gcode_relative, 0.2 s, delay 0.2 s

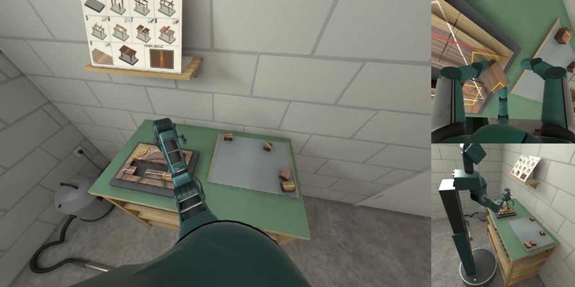R 531 299 137, 34 -24 -91, 6 -96 27, 66, tips 0 -39 152, 39 22 153, -34 20 152. Base. Camera 107 16 733, 64 13 -76, 20 -98 0

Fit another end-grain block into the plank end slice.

G91 G1 X-21.6 Y27.8 Z-2.6 A1.3 B-1.4 C7.9 S50.8
